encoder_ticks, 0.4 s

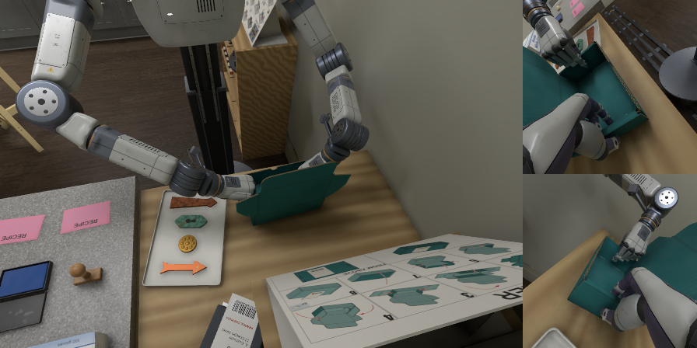R joints 60 22 -97 78 111 -29 -61, 478 60 41, 0 21 -98, -2 98 21, 0, tips 15 36 124, 16 54 125, 6 46 63, -10 42 56, -22 42 51. L joints 16 36 -22 90 62 -83 -68, 466 265 32, -1 19 -98, -10 98 19, 9, tips 15 -33 123, 15 -67 125, 6 -46 69, -10 -42 59, -22 -40 54. Torso joints 886. Base. Camera 899 -7 747, -57 15 -81, 23 97 2
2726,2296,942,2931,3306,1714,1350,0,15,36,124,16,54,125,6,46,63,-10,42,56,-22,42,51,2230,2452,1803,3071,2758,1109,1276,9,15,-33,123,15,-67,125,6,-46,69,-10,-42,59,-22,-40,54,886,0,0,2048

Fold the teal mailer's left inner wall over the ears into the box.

2717,2293,945,2916,3310,1708,1336,0,17,54,118,20,32,115,6,45,63,-10,43,56,-22,42,51,2262,2439,1750,3082,2670,1081,1341,14,15,-28,124,17,-72,125,6,-46,70,-10,-42,60,-22,-40,55,886,0,0,2048
